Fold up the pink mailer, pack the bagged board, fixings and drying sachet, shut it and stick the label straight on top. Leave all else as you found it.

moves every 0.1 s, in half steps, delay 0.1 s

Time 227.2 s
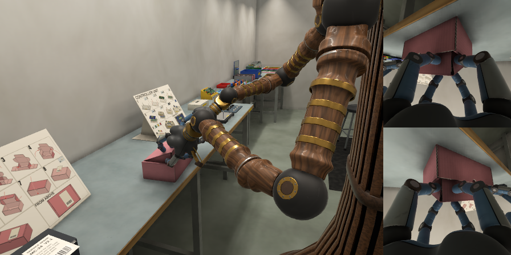C518 R488608557425563480471442424047t500464678i531500677m498531677r468500677e626552630 L474609516454564562475558422050t500537678i535500677m497467677r470500676e553579380

R509502506507512478500t500499500i505500501m501505501r496500501 L506498494483490489500t500501500i501500500m501500500
R512504507510514475500t500496500i509500501m501508501r492500501 L507500488477486487500t500501500m501499500r498500500
R516506506511512473500t500498500i506500501m501505501r495500501 L508504487475488488500t500499499i499501499m501501499r499500500
R517512503512508478500t500494501i508500501m501508501r492500501 L511510488478492493500t500500499i501500500m501501499r499500500
R516518502512504485500t500498500i503500500m501504500r497500500 L511516488482496498500t500502500i502500500m502500499r498500500
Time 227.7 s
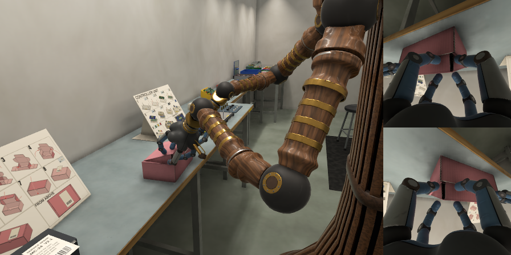C518 R492610559438578493453456423062t500459679i540500679m499541679r460500679e615548630 L476610513457578545488544411053t500537678i535501677m496465678r469500676e547579389

R513522501512500492500t500495500i505500500m502507499r495500500 L509520489487498502500t500508501i508500501m502492500r490500501
R512524499509500496500m502505499 L509526492489500502500t500513502i508500501m503489501r488500502
R509524499509498499500r497500500 L510530493492502503500t500517504i507500501r489500502
R504524499509498499500 L507536496495502503500t500522507m501495501
R502524499507498500500 L505540497497502502500t500527510
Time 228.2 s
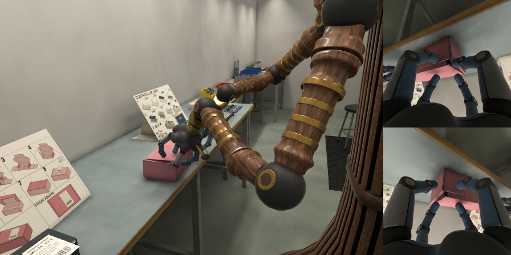C518 R495617559441581499452464420074t500455679i545500679m500548678r455500679e613549629 L477614511453580537486535407053t500528670i544500678m500455678r457500678e545579389

R500522500506498501500m501500501 L504542499497502499500t500533511i501500500r498500500
R500514500504498499500 L504540502499502498500t500538513
Rm501499501 Lt500543514
Rm503498501 L504538502t500548515
Lt500552515
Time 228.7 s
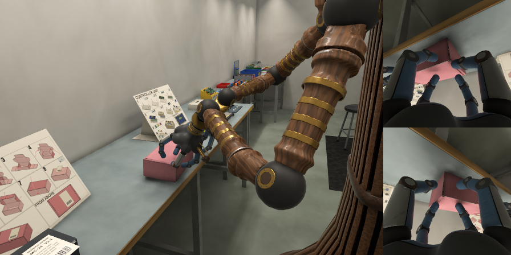C518 R495619559440580500454466418074t500455679i545500679m498548679r454500679e613550628 L477615511451580535483531407053t500527668i545500679m500455679r455500678e545578389

R497504499m504497501 L503538501t500555515r500500501
R497496499r502499500 L502530499t500556514
R497484499m504496500 L502518499t500556512
R496460498r501500500e486478512 L496488501t500504501
R503436498m499499499e484468515 L502464496t500471497
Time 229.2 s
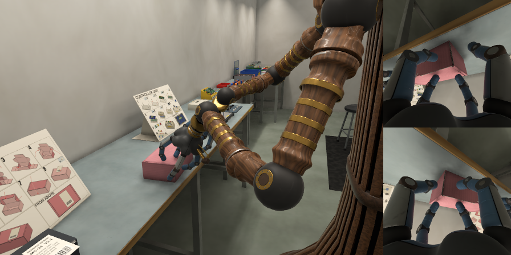C518 R494616559441581500454466418071t500455679i545500679m502545679r455500679e612548629 L477616511453581536484532407105t500580682i545500679m500455679r455500679e545579389

R506426498r499500500e484466515 L505456497t500467497
R504432499m498501500e484470513 L504450499t500480496
R502458499e488482508 L502450499t500491498
Re494494502 L500454500t500497499
L501470502
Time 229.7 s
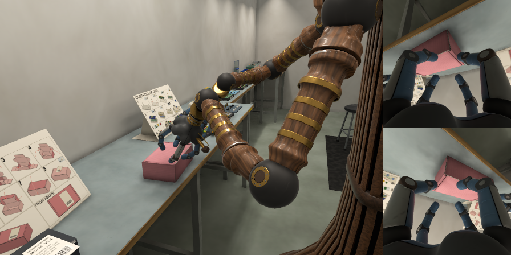C518 R495602559441581501454467418071t500455679i545500679m500545679r454500679e610542632 L478603511453581537484533407072t500546679i545500679m500455679r455500679e541577390

hold
hold
R502498499
B500500501
B500500509
B500500524
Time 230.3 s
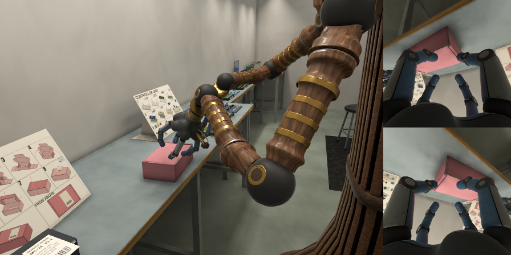C518 R494602559441581501454467418071t500455679i545500679m500545679r454500679e610542632 L478602511453581537485533407071t500546679i545500679m500455679r455500679e540577390

B499499541
B499499554
B499499561
B499499562
B499499558
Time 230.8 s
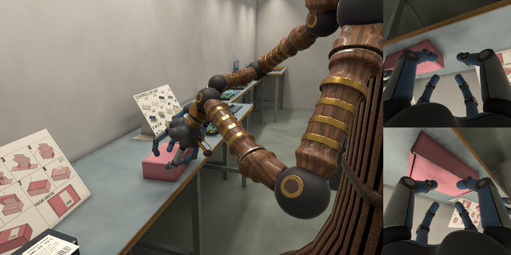C518 R482602531442581489470467411071t500455679i545500679m500545679r454500679e578542624 L474602481447581527502533406071t500546679i545500679m500455679r455500679e561577373

B500500548
B500500533
B500500516
hold
hold
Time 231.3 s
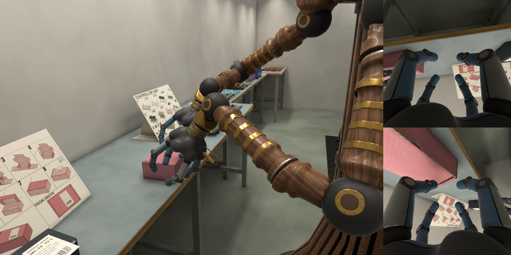C518 R476602511444581482482467407071t500455679i545500679m500545679r454500679e562542617 L475602460444580520514534407071t500546679i545500679m500455679r455500679e573577365

hold
hold
hold
L495500484489512505500
L487500470479522509500r501500499
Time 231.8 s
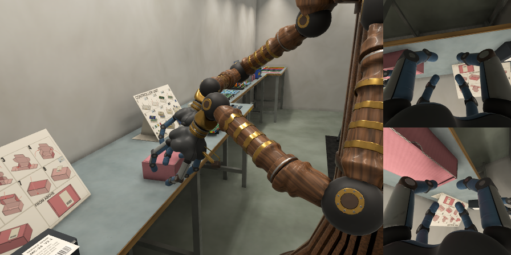C518 R476602511444581482482467408071t500455679i545500679m500545679r454500679e563542617 L475602460444580520513532406071t500546679i545500679m500455679r455500679e572575363

L486500464476526511500t500497499i495500499m500505499r506500498
L486502464476526511500t500498500i499500500m500502500r502500500
L486502464476526511500t500496499i495500499m500505499r506500499
L484500465476526511500t500491497i488500496m500512496r512500496
L484500465476526511500t500499500i498500500m500502500r502500500
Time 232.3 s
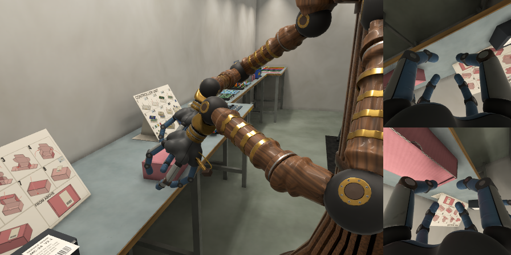C518 R476602511444581482482467408071t500455679i545500679m500545679r454500679e563542617 L470603450440578516487509401065t500542678i541500678m500458678r460500678e567563351

L487500466478526510500t500496499i494500498m500506498r506500498
L487500466478526510500t500504503i506500503m500494503r493500503
L485500467476526511500t500502502m500496502
L485502467475526509500
L484502465475526509500t500499499i501500500m500499500r499500500
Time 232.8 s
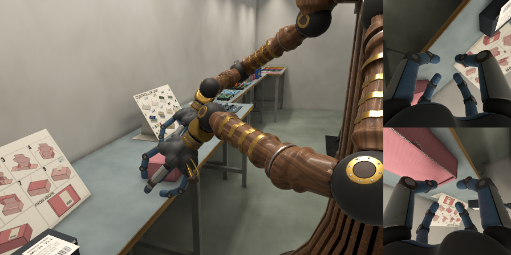C518 R476602511444581482482467408071t500455679i545500679m500545679r454500679e563542617 L466603441436576513462484409062t500541679i540500679m500460679r460500679e563549340

L486500464476526511500t500499500
L487500466476526511500t500499500
L487500466476526511500t500496499i495500499m500505499r505500499
L485500467478526510500t500498500i499500501m500501501r501500501
L484500465478524510500t500496499i496500499m500504499r504500499
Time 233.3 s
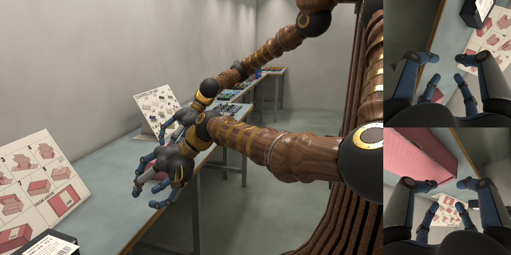C518 R476602511444581482482467408071t500455679i545500679m500545679r454500679e563542617 L461604431432572513444460427058t500539678i538500678m500461678r462500678e560535332

L484500465476524511500t500492497i490500496m500510496r510500496
L485500467476526511500t500501500i500499500m501500500r500499500
L487502466476526511500t500502501m500498501
L486500464476526511500i505500503m500495503r495500503
L484500465476526511500t500500501i501500501m500499501r499500501
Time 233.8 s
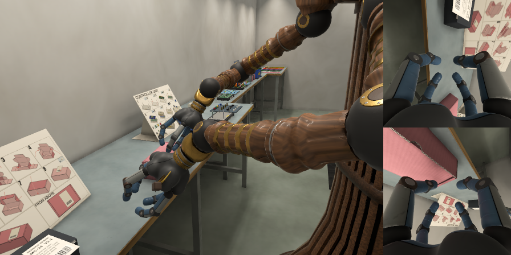C518 R476602511444581482482467408071t500455679i545500679m500545679r454500679e563542617 L456605421428568514435440454054t500537678i536500678m500464678r464500678e558521326

L485500467476526511500t500497499i495500498m500505498r506500498
L485500467476526511500t500499500i498500500m500502500r501500500
L487500466476526511500t500496499i494500498m500506498r506500498
L485500467476526511500t500500501i501500501m500499501r499500501
L484502465476524511500t500498499i497500499m500503499r504500499
